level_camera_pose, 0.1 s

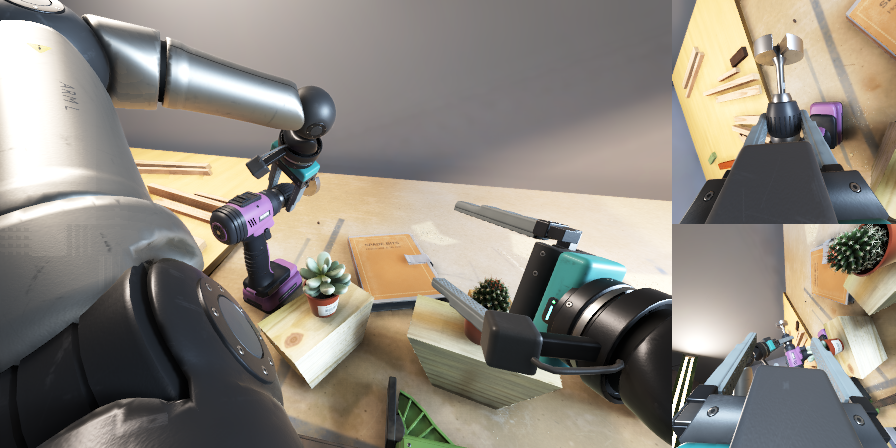R 132 191 263, -26 25 93, -21 93 -31, 80. L -112 263 543, -34 81 48, 70 56 -44, 44. Camera 477, 0 52 86, 100 0 0
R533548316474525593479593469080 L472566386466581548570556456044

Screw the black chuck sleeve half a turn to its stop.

L472566386478588542577542452034
